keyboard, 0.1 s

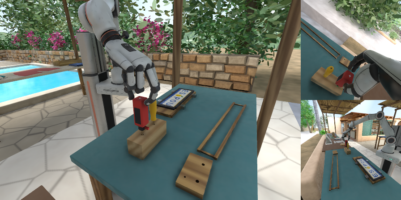R -44 189 474, 0 100 1, 84 0 -54, 56, tips 22 28 177, 34 105 178, 9 105 178, -14 57 93, -30 56 84. Base. Camera 419, -1 39 92, 100 4 0

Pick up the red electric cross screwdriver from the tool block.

> f8
